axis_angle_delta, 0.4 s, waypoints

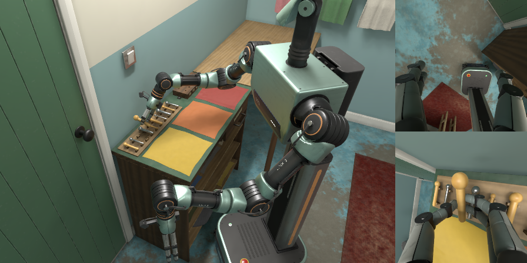R 558 -416 894, 51 13 -85, -40 -84 -37, 10, tips 0 -13 145, 12 13 146, -12 13 146. L 545 237 894, 0 0 -100, 0 -100 0, 126, tips 0 75 145, 12 -74 147, -12 -74 147. Base. Camera 581 764 1828, -19 -73 -66, -97 24 1

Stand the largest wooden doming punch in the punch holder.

right position: -3.8 -5.7 1.2; rotation: -0.04 -0.99 0.12 28.3; gripper: 0.0; thumb: 0.0 2.0 -0.9; index: 0.0 -1.6 -0.7; middle: 0.0 -1.5 -0.7
left position: 0.0 0.0 0.0; rotation: 0.00 -1.00 -0.04 0.1
base: 0.0 0.0 0.0
